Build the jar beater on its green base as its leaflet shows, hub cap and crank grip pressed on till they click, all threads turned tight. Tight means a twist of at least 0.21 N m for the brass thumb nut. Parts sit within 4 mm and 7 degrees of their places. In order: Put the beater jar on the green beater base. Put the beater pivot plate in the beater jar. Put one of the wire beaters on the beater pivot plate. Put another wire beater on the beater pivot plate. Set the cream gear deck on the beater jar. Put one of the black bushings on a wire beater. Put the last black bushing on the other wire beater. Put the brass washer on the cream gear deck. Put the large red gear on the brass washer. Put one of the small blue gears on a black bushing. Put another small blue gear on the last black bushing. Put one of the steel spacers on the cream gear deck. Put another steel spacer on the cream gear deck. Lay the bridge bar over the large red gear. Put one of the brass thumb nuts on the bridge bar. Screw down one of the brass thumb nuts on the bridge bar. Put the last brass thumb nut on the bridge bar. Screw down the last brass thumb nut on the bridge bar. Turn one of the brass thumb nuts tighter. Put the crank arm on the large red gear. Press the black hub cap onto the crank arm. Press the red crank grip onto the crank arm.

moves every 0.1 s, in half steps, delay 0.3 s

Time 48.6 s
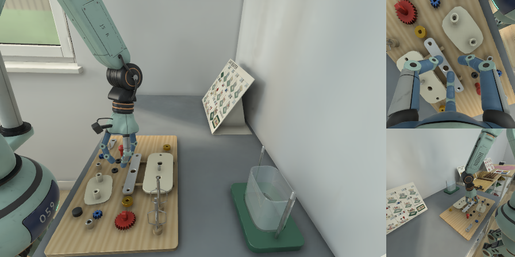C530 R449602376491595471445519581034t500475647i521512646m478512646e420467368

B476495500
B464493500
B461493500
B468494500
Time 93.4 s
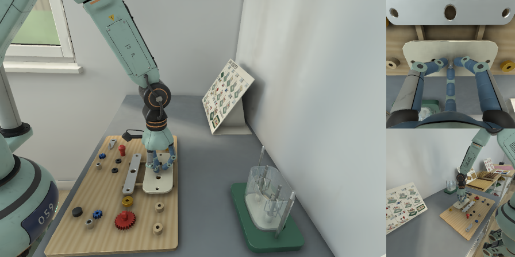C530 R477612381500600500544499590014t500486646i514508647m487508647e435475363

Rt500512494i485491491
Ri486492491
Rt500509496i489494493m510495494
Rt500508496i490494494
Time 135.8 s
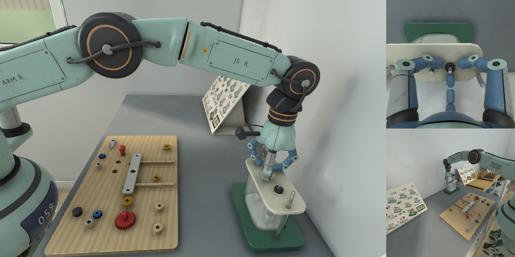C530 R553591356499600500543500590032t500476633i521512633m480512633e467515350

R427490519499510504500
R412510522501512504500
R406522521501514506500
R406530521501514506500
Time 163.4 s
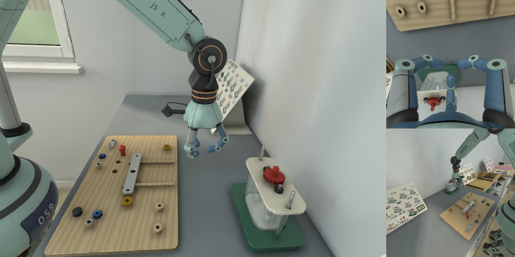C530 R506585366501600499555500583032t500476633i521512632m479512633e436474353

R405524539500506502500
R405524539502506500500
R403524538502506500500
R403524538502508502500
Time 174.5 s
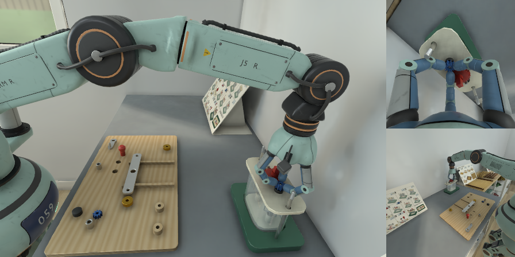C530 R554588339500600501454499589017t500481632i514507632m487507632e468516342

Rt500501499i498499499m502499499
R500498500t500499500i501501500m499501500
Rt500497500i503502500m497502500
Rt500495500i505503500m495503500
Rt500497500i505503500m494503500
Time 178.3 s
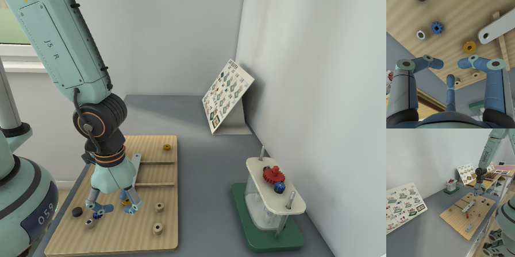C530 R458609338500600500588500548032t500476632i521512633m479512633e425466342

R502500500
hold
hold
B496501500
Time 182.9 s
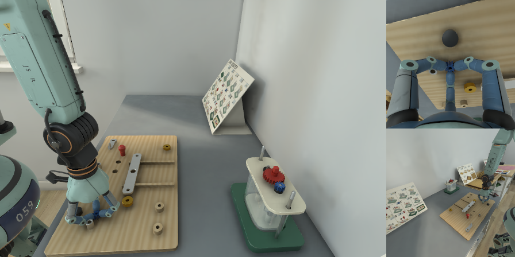C530 R442619340500600500560500580017t500482632i514508632m486507632e420472343

hold
R502498500
R510476500
R523454498
R547448497
R572450498
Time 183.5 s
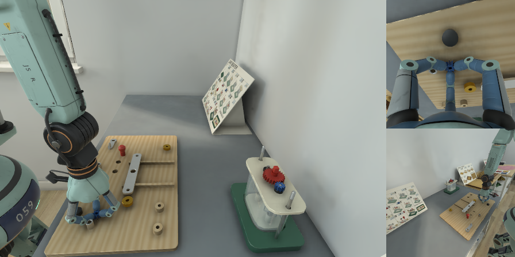C530 R442619341500600500560500580017t500482632i514508632m486507632e420472343

R588452497500498500500
R591458495
R591460495
R593462495
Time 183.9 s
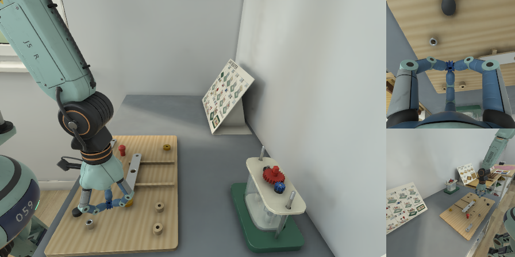C530 R455607340500600500560500580017t500482632i514508632m486507632e413468343

R593464495
R594464496
R594464496
R593466495
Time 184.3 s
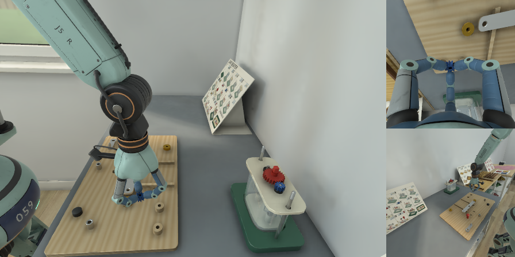C530 R475599338500600500559500581017t500482632i514508632m486507632e417470343

R594464496
R593464495
R594464496
R596466496
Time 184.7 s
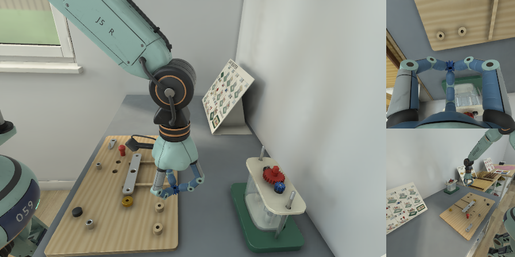C530 R496591337499600500559500581017t500482632i514508632m486507632e425476342

R597466494
R593468495
R586472496
R578478497
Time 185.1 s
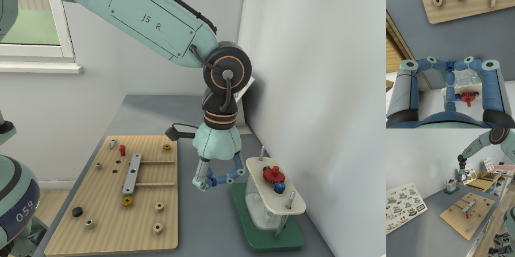C530 R517583336499600500559500581017t500482632i514508632m486507632e435486342

R564490496
R545500497
R525502499
hold
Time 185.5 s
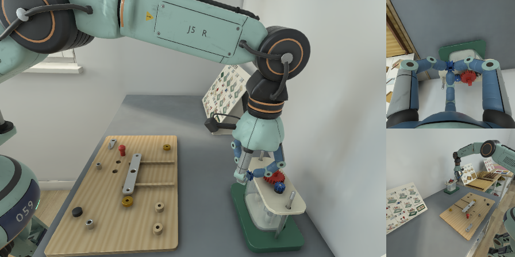C530 R535577335499600500559500581017t500482632i514508632m486507632e448504341

R500500500500498500500
R500500500
hold
hold
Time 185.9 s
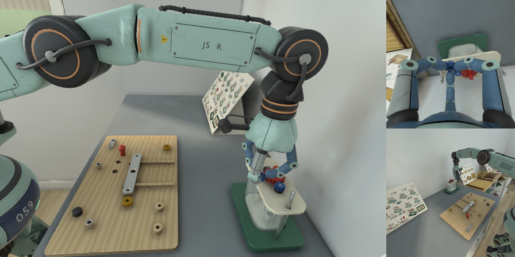C530 R540577334500600500559500581017t500482632i514508632m486507632e453517340

hold
B504505500
Rm510494493 B510512500
B516520500
B520526500
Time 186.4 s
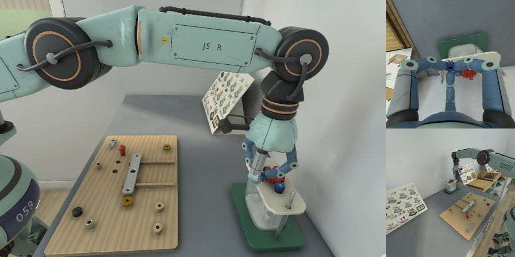C530 R540577334499600500559500581017t500482632i514508632m486507632e453517340

B523529500
B522528500
B519525500
B515519500
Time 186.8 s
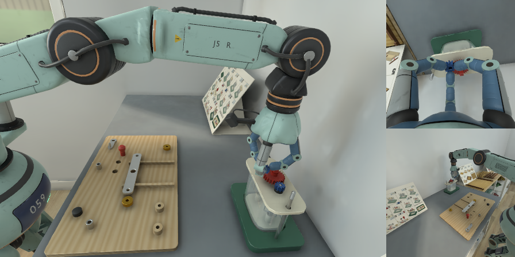C530 R545577342500600500559500581017t500482632i514508632m486507632e459517348

B508510500
hold
hold
hold
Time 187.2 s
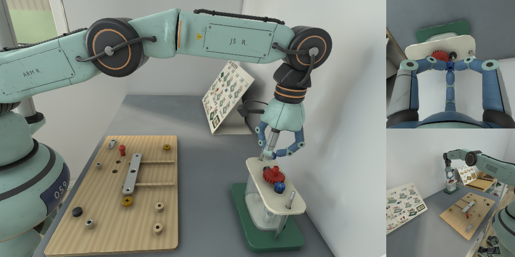C530 R553577355499600500559500581017t500482632i514508632m486507632e466517360

hold
hold
hold
hold
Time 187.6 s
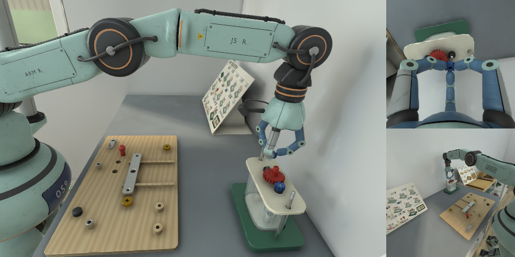C530 R553577355500600500559500581017t500482632i514508632m486507632e467517361

R500510500i491493493m510494492
R500520500
R500514500
hold
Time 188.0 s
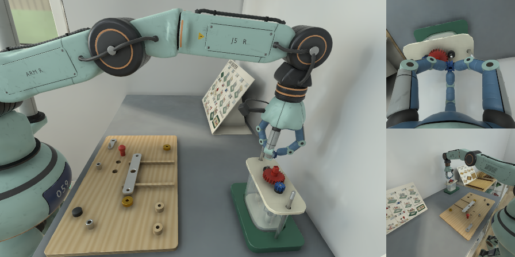C530 R553577355499600500559500581017t500482632i514508632m486507632e467517361

hold
hold
hold
hold
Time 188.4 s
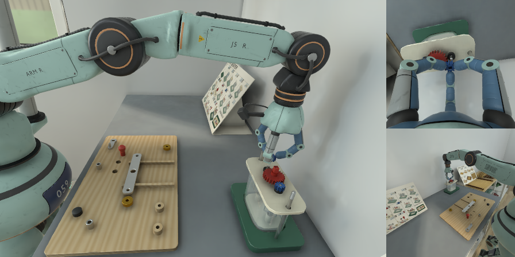C530 R553580355499600500559500581017t500482632i514507632m486507632e467517361

hold
R500504500
R500508502
R502510502
R502510502500500498500
R500512500
R500510500
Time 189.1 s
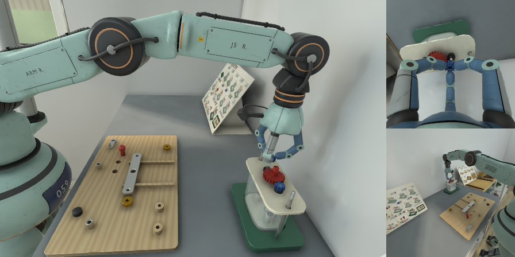C530 R553581355499600500559500581017t500482632i515507632m486507632e467517361

R502510500
R502510502
R500510502m509494493
R500510500
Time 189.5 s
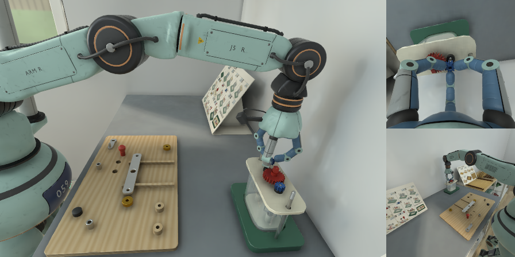C530 R553583355500600500559500581017t500482632i515507632m486507632e467516361

R500508500
R500508500
R500508500
R500506500
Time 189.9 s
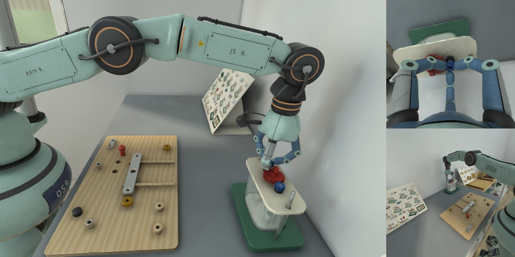C530 R554585356500600500559500581017t500482632i515507632m486507632e467517361

R500506500
R500506500
hold
R500504500
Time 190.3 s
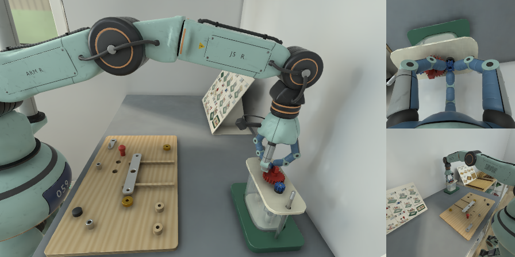C530 R553587356500600500559500581017t500482632i515507632m486507632e467517361

hold
hold
Rt500506496i493495495m506495495
R502502500t500502499i497498499m502498499
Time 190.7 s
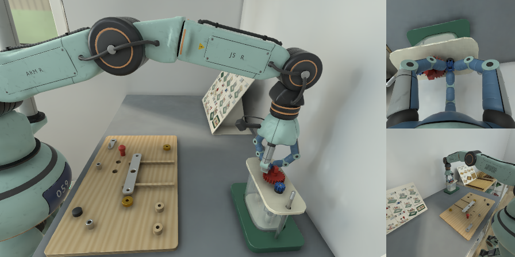C530 R553588356500600500559500581017t500482632i514507632m486507632e467517361

R502500500t500499500i501500500m499501500
R500500500t500497500i503502500m497502500
Rt500496500
hold
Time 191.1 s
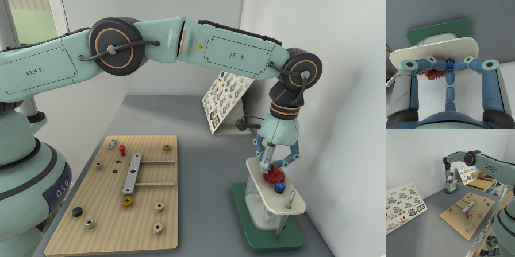C530 R554588356500600500559500581017t500482632i514507632m486507632e467517361

hold
hold
Rt500497501i502501500m498501500
Rt500496501
